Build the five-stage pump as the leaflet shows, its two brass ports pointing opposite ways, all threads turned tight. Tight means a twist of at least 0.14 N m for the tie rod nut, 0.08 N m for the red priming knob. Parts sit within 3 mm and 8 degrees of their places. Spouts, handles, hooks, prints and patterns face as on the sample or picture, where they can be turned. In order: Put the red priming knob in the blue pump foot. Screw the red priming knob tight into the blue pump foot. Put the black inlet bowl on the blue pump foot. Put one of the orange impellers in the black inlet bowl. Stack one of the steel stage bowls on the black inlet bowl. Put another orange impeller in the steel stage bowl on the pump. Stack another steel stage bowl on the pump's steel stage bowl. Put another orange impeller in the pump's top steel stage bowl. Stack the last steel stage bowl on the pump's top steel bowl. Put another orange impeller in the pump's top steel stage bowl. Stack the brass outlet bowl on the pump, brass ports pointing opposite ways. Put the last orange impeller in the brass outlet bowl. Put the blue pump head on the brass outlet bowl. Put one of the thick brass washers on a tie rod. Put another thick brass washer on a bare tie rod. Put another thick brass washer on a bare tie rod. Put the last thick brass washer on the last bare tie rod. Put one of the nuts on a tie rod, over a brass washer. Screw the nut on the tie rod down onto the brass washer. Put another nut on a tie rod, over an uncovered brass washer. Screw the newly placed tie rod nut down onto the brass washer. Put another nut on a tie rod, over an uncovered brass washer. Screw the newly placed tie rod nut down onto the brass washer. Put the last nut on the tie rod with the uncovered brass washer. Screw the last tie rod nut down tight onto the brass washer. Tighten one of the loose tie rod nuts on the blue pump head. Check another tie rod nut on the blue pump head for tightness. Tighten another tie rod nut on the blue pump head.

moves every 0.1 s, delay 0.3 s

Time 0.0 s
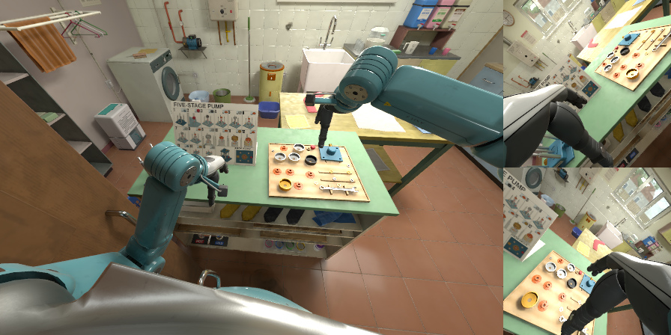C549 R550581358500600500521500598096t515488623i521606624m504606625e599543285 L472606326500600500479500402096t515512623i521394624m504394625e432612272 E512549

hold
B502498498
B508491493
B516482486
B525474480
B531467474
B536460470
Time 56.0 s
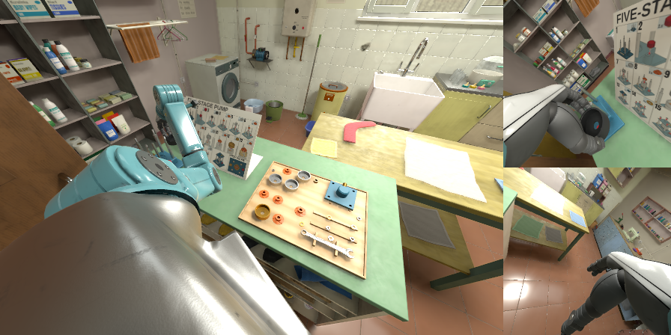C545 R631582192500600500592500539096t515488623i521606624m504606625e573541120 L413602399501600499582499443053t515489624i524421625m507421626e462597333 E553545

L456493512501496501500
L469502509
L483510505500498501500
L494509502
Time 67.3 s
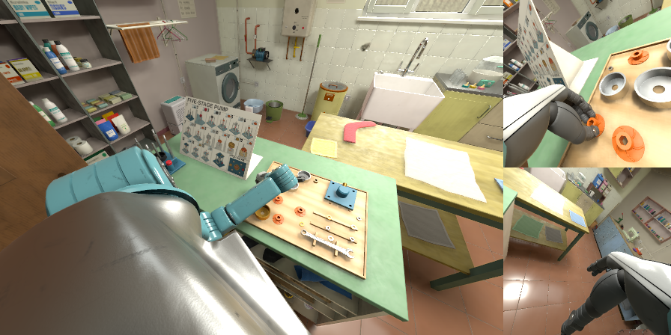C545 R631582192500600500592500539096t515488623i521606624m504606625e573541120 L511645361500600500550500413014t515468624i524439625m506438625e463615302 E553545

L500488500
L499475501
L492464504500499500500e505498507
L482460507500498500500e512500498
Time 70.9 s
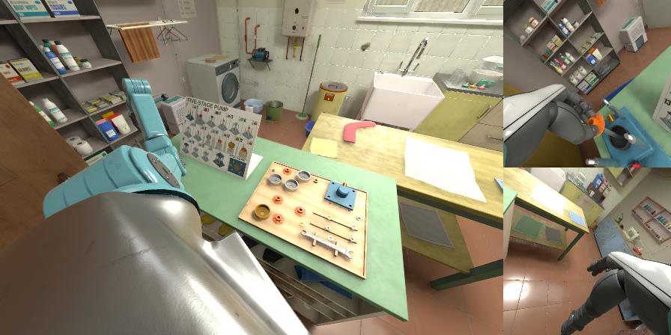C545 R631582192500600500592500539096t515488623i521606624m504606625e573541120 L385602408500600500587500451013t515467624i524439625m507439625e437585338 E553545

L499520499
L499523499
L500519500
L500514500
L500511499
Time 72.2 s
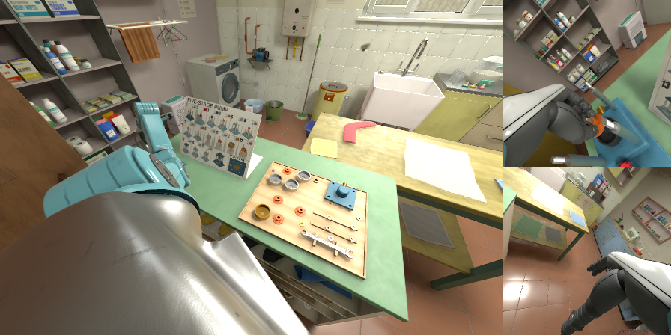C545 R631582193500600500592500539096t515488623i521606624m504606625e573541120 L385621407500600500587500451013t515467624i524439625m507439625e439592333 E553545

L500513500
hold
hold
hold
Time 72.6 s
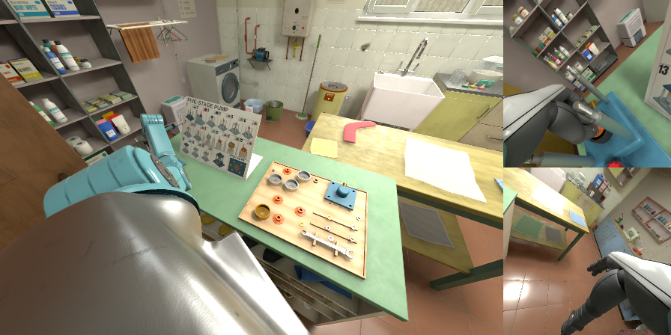C545 R631582192500600500592500539096t515488623i521606624m504606625e573541120 L385632408500600500587500451013t515467624i524439625m507439625e440594331 E553545

L500500500500501499500t501493498i499504499m500504499
Lt500499500i500501500m500501500
Lt500501500i500499500m500499500
Lt500501500i500498500m500498500
Lt500502500i500497500m500497500
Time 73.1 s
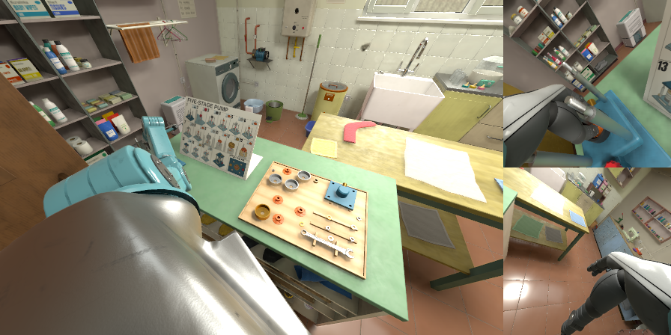C545 R631582192500600500592500539096t515488623i521606624m504606625e573541120 L385633407500600500587499450013t515467624i524439625m507439625e440594331 E553545

hold
Lm500498500
Lt500502500
Lm500498500
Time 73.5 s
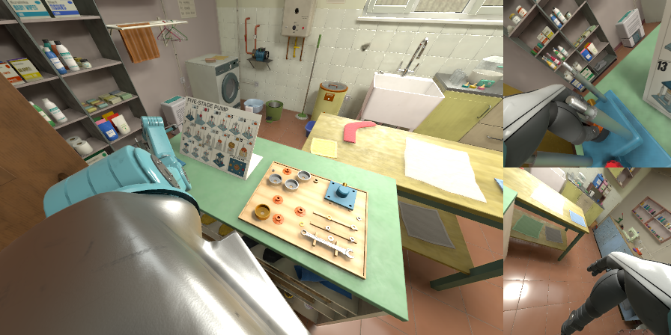C545 R631582193500600500592500539096t515488623i521606624m504606625e573541120 L385633407501600500587499450017t515469624i525436625m507437625e439594331 E553545

hold
Lt500502500m500498500
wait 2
L500489500t500508500i500495500m500492500
L500476500t500516500i500489500m500484500
L500460500t500518500i499484500m500483500
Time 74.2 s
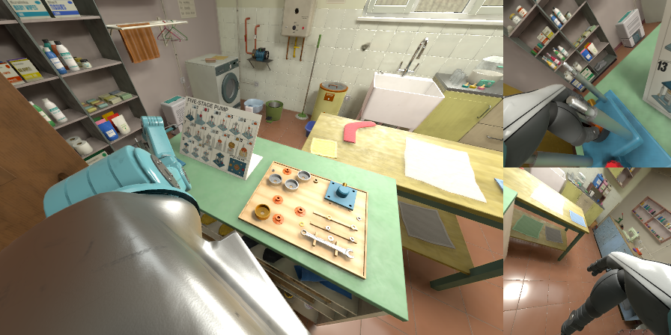C545 R631582193500600500592500539096t515488623i521606624m504606625e573541120 L385633407501600500587499450019t515470624i525435625m507436624e439594331 E553545

L500451500t500518500i499482500m500483500e493489508
L500446500i499487500
L502447499500500500500
L514457495500501500500i500497500
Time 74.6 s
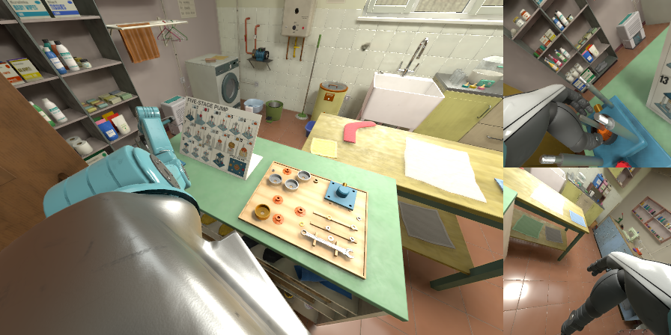C545 R631582192500600500592500539096t515488623i521606624m504606625e573541120 L385621407501600500587499450049t515485624i524423625m507420625e439593333 E553545

L528471489500503500500
L540491485500504500500m500500501
L547506482499505500500
L551513481499506499500
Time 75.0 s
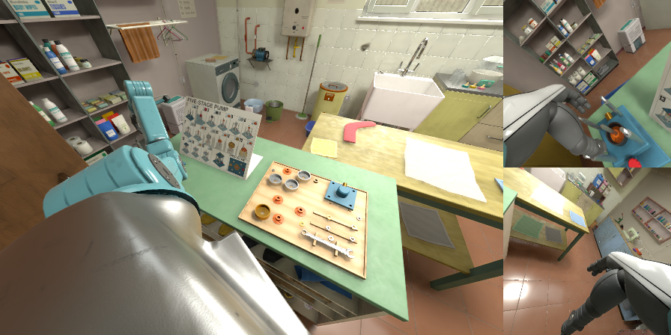C545 R631581192500600500592500539096t515488623i521606624m504606625e573541120 L389601406500600500586500449067t515494624i524413625m507412625e437587336 E553545

L551514482500506499500
L551514482500506500500
L552514482499506500500e522520478
L552514483499506499500e521517478
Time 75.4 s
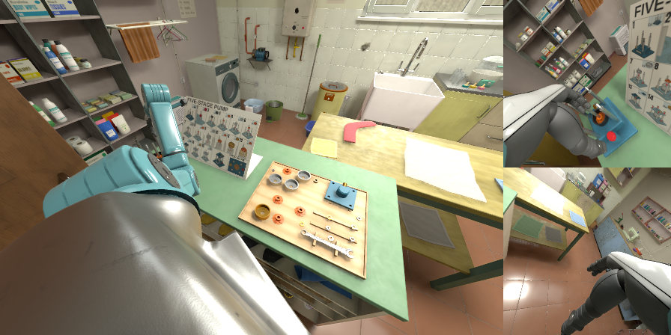C545 R631581192500600499592500539096t515488623i521606624m504606625e573541120 L408602398500600501582500442067t515494624i524412625m507412626e446597331 E553545

L551514484499506499500
L552515485499505500500
L552514485500505500500e530511479
L552513486500506499500
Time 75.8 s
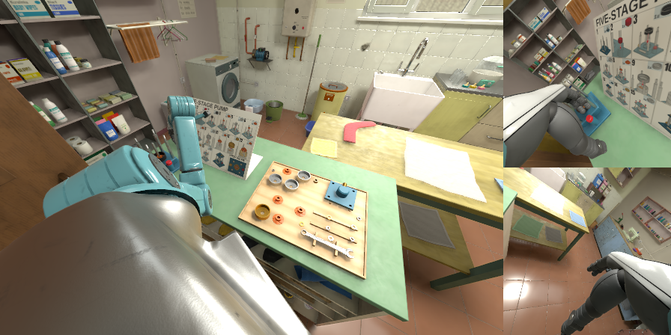C545 R631582193500600499592500539096t515488623i521606624m504606625e573541120 L430608391500600500576500436067t515494624i524412625m507412626e456606322 E553545

L552512487499506499500
L552512488499506500500
L553513489500506500500
L553513490500506500500
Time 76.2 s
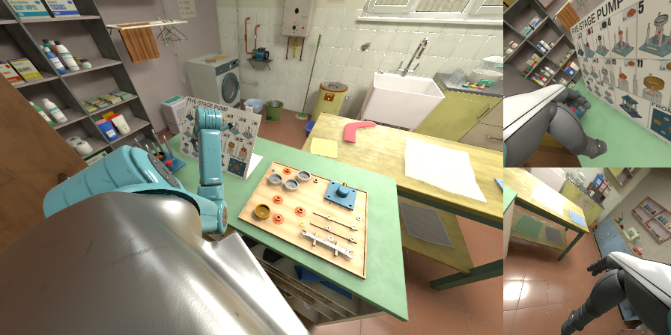C545 R631582192500600499592500539096t515488623i521606624m504606625e573541120 L452614385500600500571500429067t515494624i524412625m507412626e468611312 E553545

L553513491500506500500
L553512492500506500500
L553512493500506499500e515498491
L554512495500506499500e506498499
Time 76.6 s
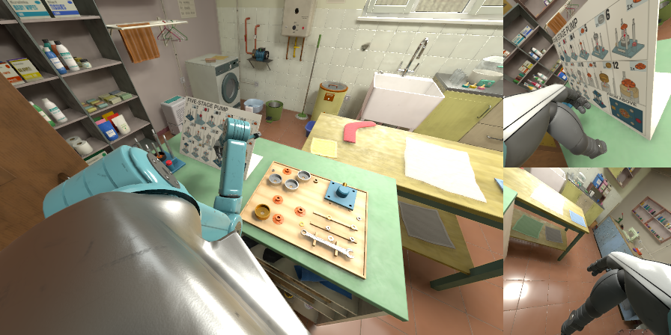C545 R631582193500600500592500539096t515488623i521606624m504606625e573541120 L475619380500600500565500424067t515494624i524412625m507412626e478613304 E553545

L553512497500505500500e505497504
L553512499499505500500e514494504
L553512501499506499500e515493507
L551513502500506499500e512492510
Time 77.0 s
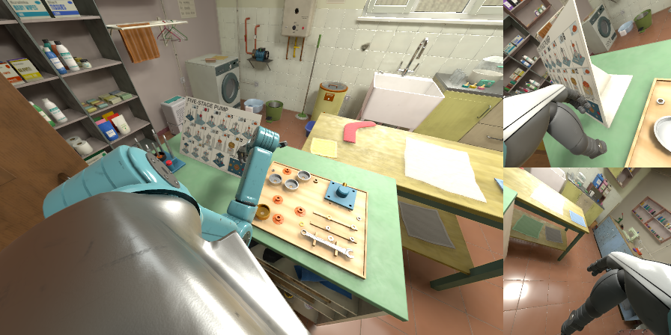C545 R631582193500600500592500539096t515488623i521606624m504606625e573541120 L497624378500600500558500418067t515494624i524412625m507412626e484612300 E553545

L544515504500505499500e512492508
L528518503500503499500
L513520501
L503513500
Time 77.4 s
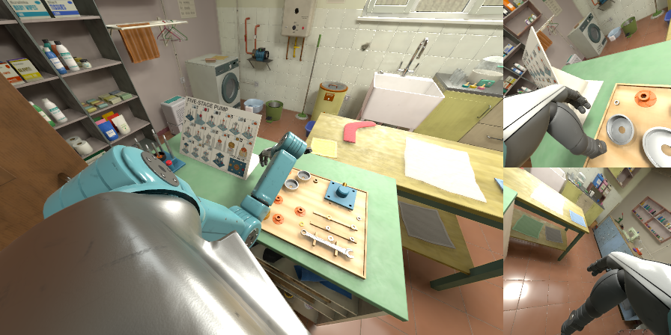C545 R631582193500600500592500539096t515488623i521606624m504606625e573542120 L519630378499600500551500414067t515494624i524412625m507412626e489609303 E553545

L500505500
hold
hold
hold
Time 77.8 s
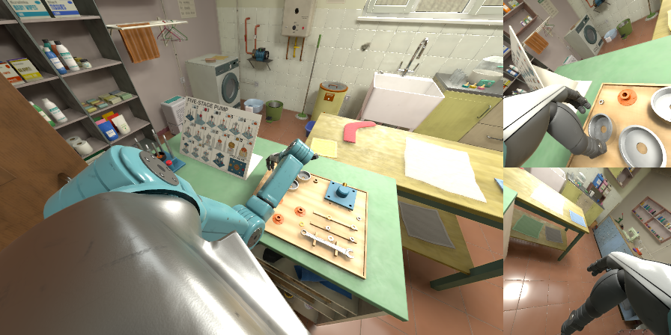C545 R631582192500600500592500539096t515488623i521606624m504606625e573541120 L525636379500600499550500413067t515494624i524412625m507412626e492608304 E553545

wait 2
L499510500
L499519500501501500500e490504501
L499521500e486504505
L499516501e487503507
L500510500e491501507
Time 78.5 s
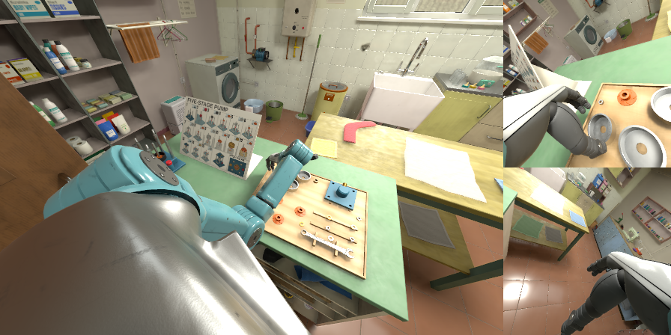C545 R631582192500600500592500539096t515488623i521606624m504606625e573541120 L525637379500600500550500413067t515494624i524412625m507412626e491609303 E553545

Le494501506
hold
hold
hold
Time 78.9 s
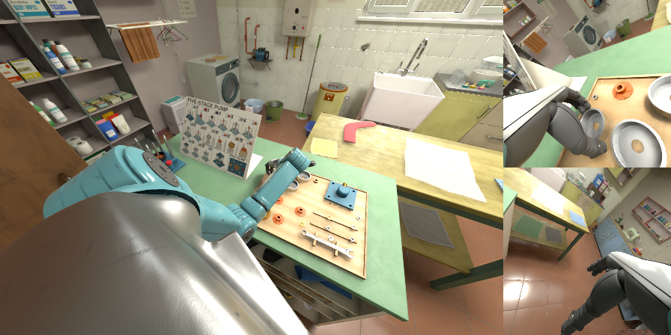C545 R631582192500600500592500539096t515488623i521606624m504606625e573541120 L524644379500600500549500413067t515494624i524412625m507412626e486610305 E553545

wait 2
Lt500493501i500505500m500505500
hold
Lt500494500i500505500m500505500
Lt500501500i500505500m500505500
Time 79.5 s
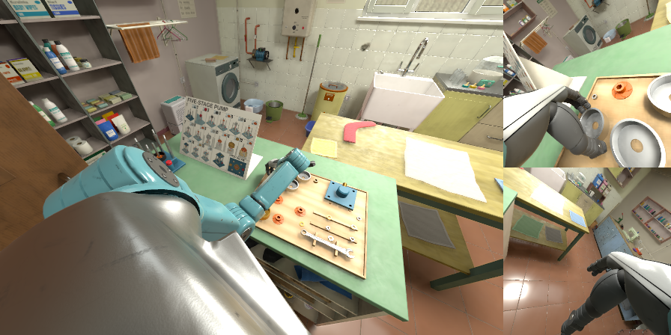C545 R631581192500600500592500539096t515488623i521606624m504606625e573541120 L524644379500600500549500413067t515494624i524412625m507412626e485610306 E553545

Li500505500m500505500
Li501500500m500506500
Lt500496500i500501500m500501500
Lt501490499i500502500m500502499
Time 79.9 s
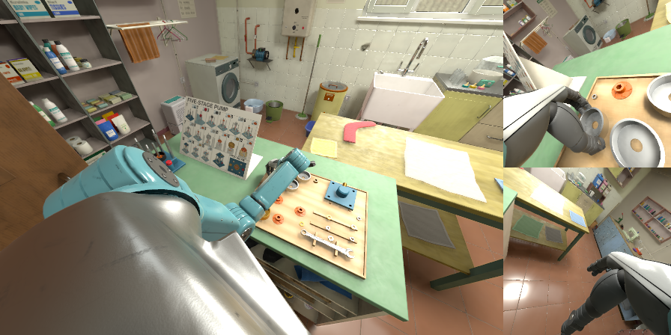C545 R631581192500600500592500539096t515488623i521606624m504606625e573541120 L524644379500600500549500413057t515490625i524418625m507418626e485610306 E553545

Lt501485499i499506500m500504499
Lt501486499
Lt500486498i499508499m500508498
Lt500486499
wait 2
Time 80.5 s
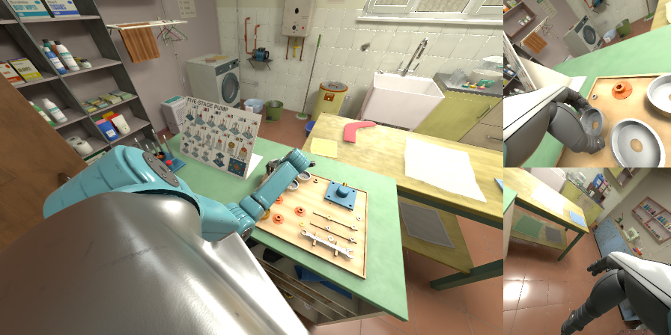C545 R631581192500600500592500539096t515488623i521606624m504606625e573541120 L524644379500600500549500413054t515488624i524419626m507419626e485610306 E553545

L500488500
L499476500
L492464501500499500500
L482459501500498500500
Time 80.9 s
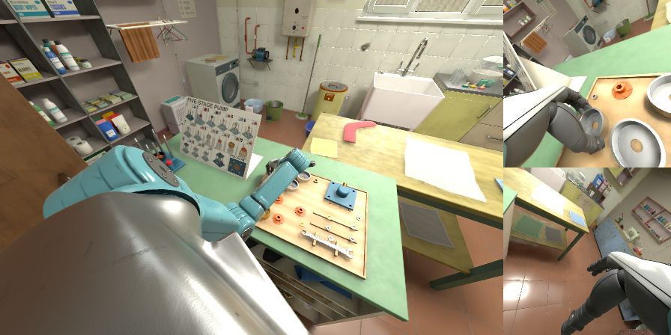C545 R631581192500600500592500539096t515488623i521606624m504606625e573541120 L524644379500600500549500413053t515489625i524420625m507420625e485610306 E553545

L466467502500496500500
L453480503500495501500
L446488504499494501500e470506504
L446488506500494500500
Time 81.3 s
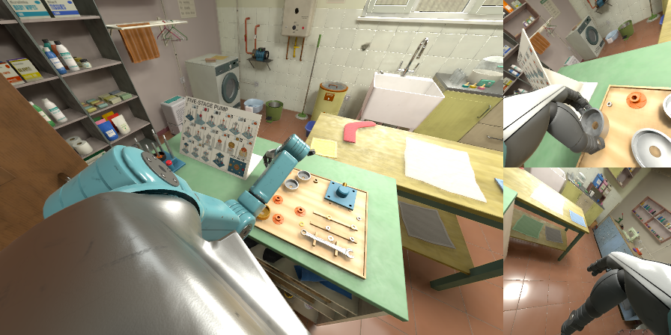C545 R631581192500600500592500539096t515488623i521606624m504606625e573541120 L519629379501600501551500414053t515489625i524420625m507420625e485609308 E553545

L446487507500494500500
L447487508500494501500e480502502
L447487509500494501500e487501502
L447487510500494500500e492500502
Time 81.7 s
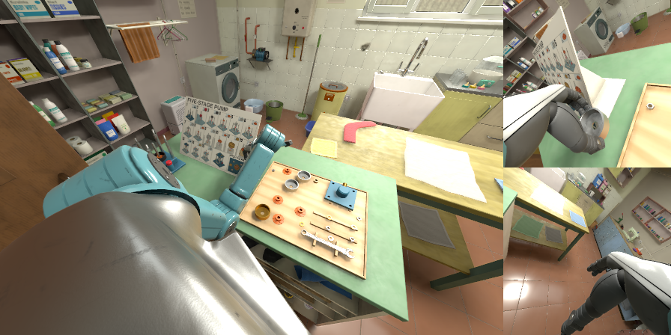C545 R631582192500600500592500539096t515488623i521606624m504606625e573541119 L497624381501600500558500418053t515489625i524420625m507420625e474611309 E553545

L447487510500494500500e495499504
L447487511500494501500e499497506
L448487511500494501500e502496509
L448487512500494501500e499494513
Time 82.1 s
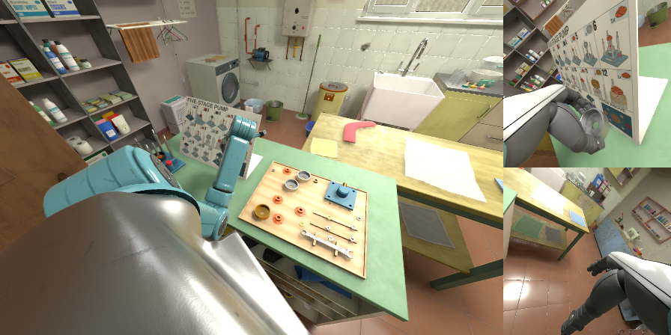C545 R631582192500600500592500539096t515488623i521606624m504606625e573541120 L474618385501600500565500424053t515489625i524420625m507420625e468612310 E553545

L448487512500494501500e489492517
L447487513500494501500
L447487513501494500500
L448487513501494500500
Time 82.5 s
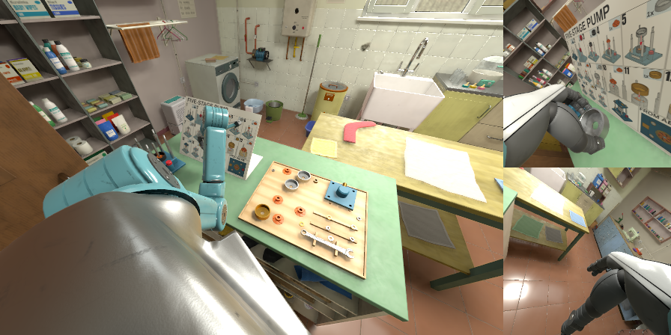C545 R631582192500600500592500539096t515488623i521606624m504606625e573541120 L452613390500600500571500430053t515489625i524420625m507420625e467610314 E553545

L448486513500494501500
L448486514500494501500
L448486515500494500500
L449487514501494500500
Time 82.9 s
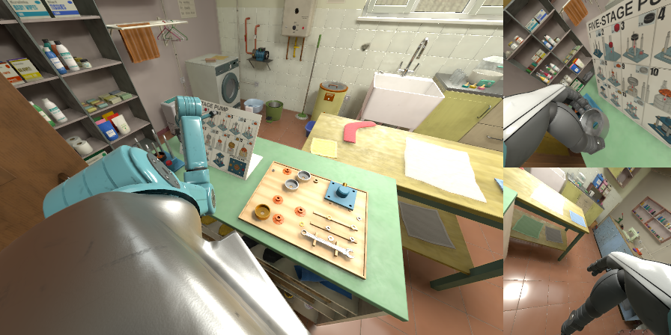C545 R631582192500600500592500539096t515488623i521606624m504606625e573541120 L429608395500600500577500436053t515489625i524420625m507420625e459605323 E553545

L449486514501495501500
L449486515500495501500t502485498m499507499
L451487515500494501500
L456490513501495501500
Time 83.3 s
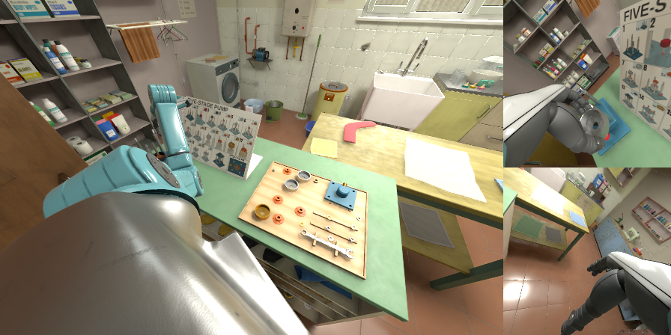C545 R631582192500600500592500539096t515488623i521606624m504606625e573541119 L407602401501600500582500443053t515489625i524420625m507420625e449597331 E553545

L468499509501496501500
L482507505
L493508502
L498504501
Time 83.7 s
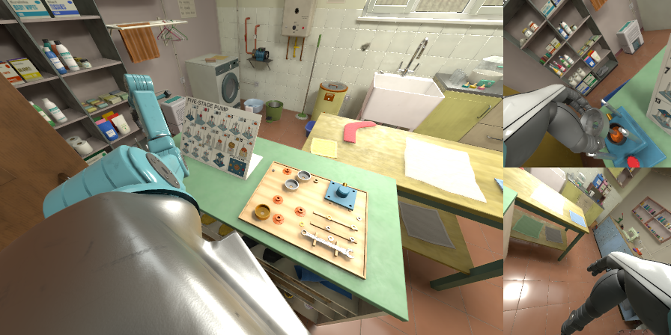C545 R631582192500600500592500539096t515488623i521606624m504606625e573541119 L388598407500600500586500449053t516488624i524420625m506420625e439586338 E553545

hold
hold
Lt500486499
hold
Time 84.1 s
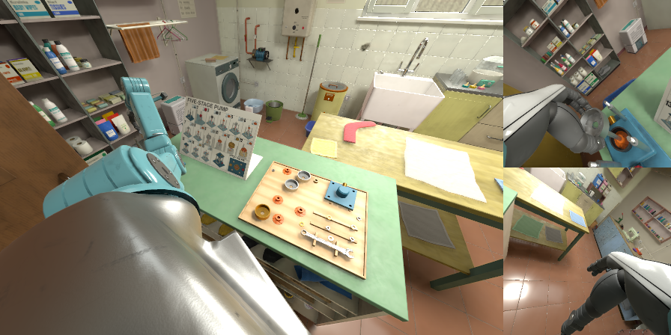C545 R631582192500600500592500539096t515488623i521606624m504606625e573541119 L384601408500600500587501450053t516488624i524420625m506420625e437584338 E553545

hold
L500508499
L501516498500499499500
L501520498
L500519499
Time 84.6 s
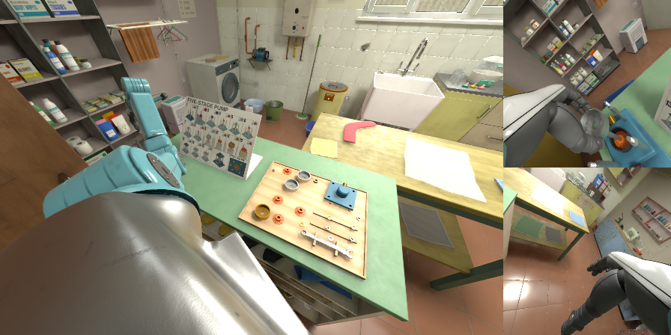C545 R631582192500600500592500539096t515488623i521606624m504606625e573541120 L384601408499600500587501450053t515489624i524420625m506420625e437585338 E553545

L500518499
L500515499
L500518500
L500523500
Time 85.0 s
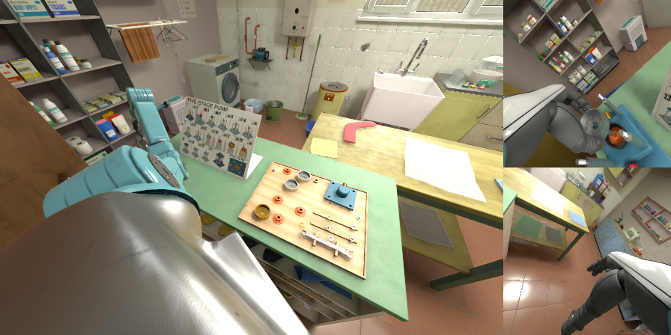C545 R631582192500600500592500539096t515488623i521606624m504606625e573541119 L385609408500600500587500451053t515489625i524420625m506420625e438588336 E553545

L500529500e499509492
L500531500t499486498
L500526500
L501519500
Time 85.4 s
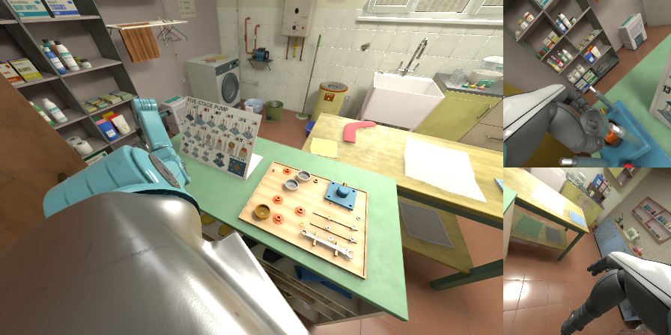C545 R631582192500600500592500539096t515488623i521606624m504606625e573541119 L385618408500600500587500451053t515489625i524420625m506420625e439591334 E553545

L501513500
L500508500
L500504499
hold
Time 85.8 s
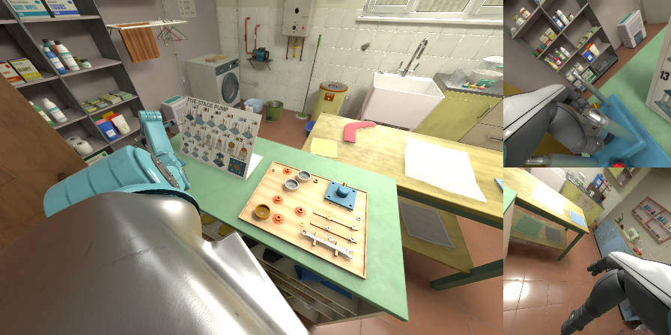C545 R631581192500600500592500539096t515488623i521606624m504606625e573541119 L385629408500600500587500451053t514488624i524420625m506420625e439593332 E553545

L500499500
hold
L500500500t501489499i500505499m500505499
Lt500496500i500502500m500502500
Lt500501500i500499500m500499500
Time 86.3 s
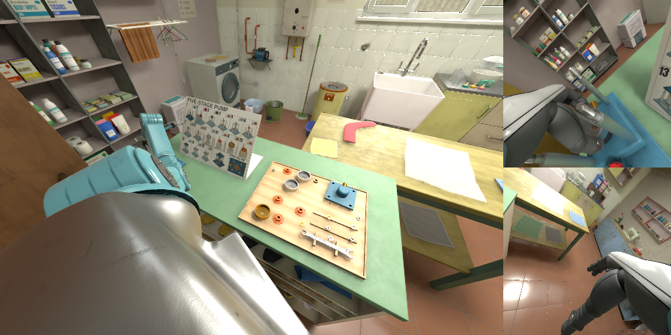C545 R631581192500600500592500539096t515488623i521606624m504606625e573541120 L385630408500600500587500451053t514488624i524420625m506420625e439594331 E553545

Lt500501500i500499500m500499500
Lt500502500i500498500m500498500
Lt500502500i500497500m500497500
Lt500505500i500494500m500494500
Lt501503500
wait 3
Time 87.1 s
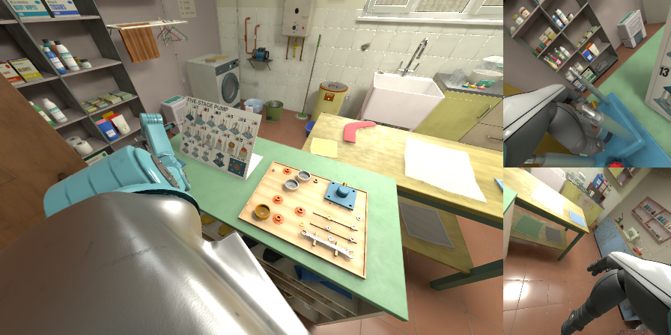C545 R631581192500600500592500539096t515488623i521606624m504606625e573541120 L385630408500600500587500451061t514492624i524416625m506416626e439594331 E553545

hold
Le494499498
Le484500492
L499500500e476498489
Le473496488
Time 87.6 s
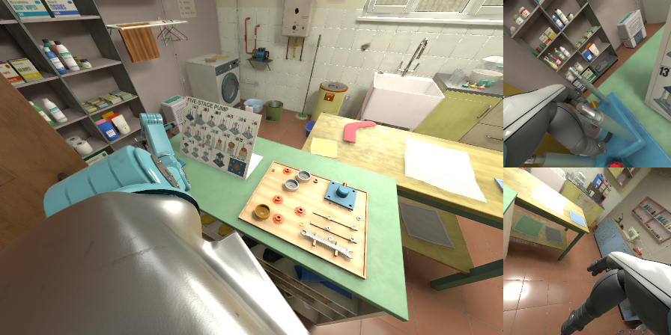C545 R631582192500600500592500539096t515488623i521606624m504606625e573541120 L385630408500600500587500451066t514494624i524413625m506413626e439594331 E553545

Le473493489
Le473491490
Le474489491
Le475487493
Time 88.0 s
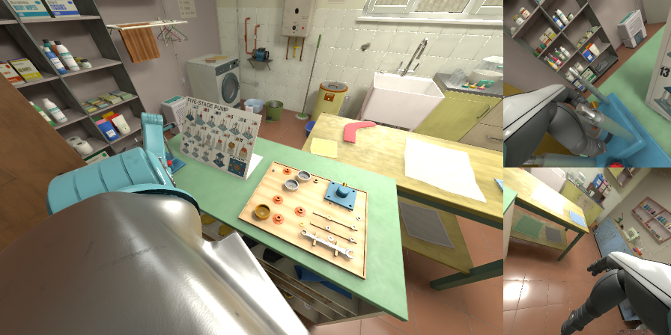C545 R631582193500600500592500539096t515488623i521606624m504606625e573541120 L385630408500600500587500451066t515494624i524413625m506413626e431593327 E553545

Le476484494
Le477482495
Le479480497
Le481478498
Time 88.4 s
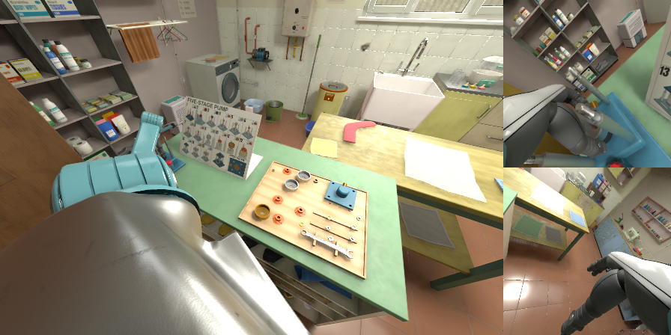C545 R631582192500600500592500539096t515488623i521606624m504606625e573541120 L385630408500600500587500451066t515494624i524413625m506413626e420589323 E553545

Le482476499
Le484476501
Le487476503
L500498500t501497500i500503500m500502500e489475503
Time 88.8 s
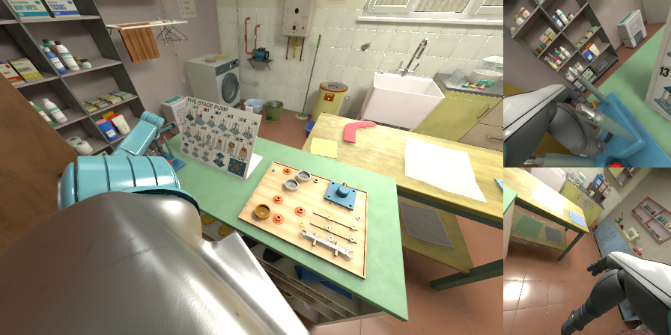C545 R631582193500600500592500539096t515488623i521606624m504606625e573542120 L385630408500600500587500451066t515494624i524413625m506413626e411581322 E553545

L500489500t501491500i500508500m500508500
L500477500t500487500i500513500m500512500
L500462500t500488500i500512500m501512500
L500451500t500489500i500512500m501512500
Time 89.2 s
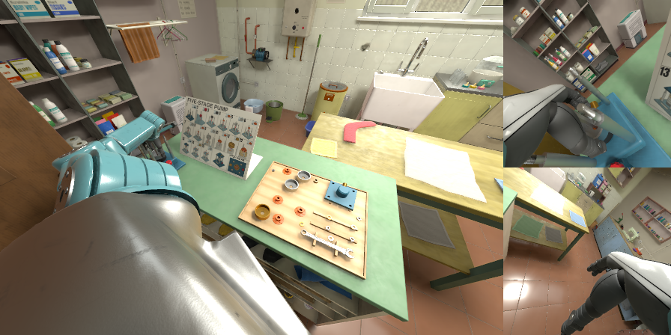C545 R631582192500600500592500539096t515488623i521606624m504606625e573541120 L384630408500600500587500451064t515493624i524414625m506414626e405570322 E553545

L501446500t500491500i500505500m500506500
L503447499t500493500i500505500m500506500e500495503
L518462493t500497500i500504500m500504500
L535482487t500501500i500501500m500501500
